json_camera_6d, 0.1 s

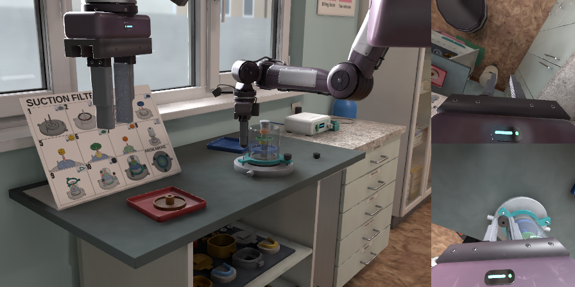R 88 -13 1359, 0 97 25, 19 -24 95, 23. L -123 -34 541, -1 97 25, -37 23 -90, 30. Base. Camera 438, 1 -97 -25
{"right": {"position": [0.088, -0.013, 1.359], "rotation": [-0.983, -0.050, 0.179, 0.185, -0.242, 0.952], "gripper": 0.023}, "left": {"position": [-0.123, -0.034, 0.541], "rotation": [0.930, 0.099, -0.354, -0.367, 0.230, -0.901], "gripper": 0.030}, "base": [0.000, 0.000, 0.000]}

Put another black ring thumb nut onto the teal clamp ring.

{"right": {"position": [0.086, -0.003, 1.362], "rotation": [-0.983, -0.049, 0.179, 0.186, -0.242, 0.952], "gripper": 0.012}, "left": {"position": [-0.123, -0.034, 0.542], "rotation": [0.930, 0.098, -0.354, -0.367, 0.229, -0.902], "gripper": 0.030}, "base": [0.000, 0.000, 0.000]}
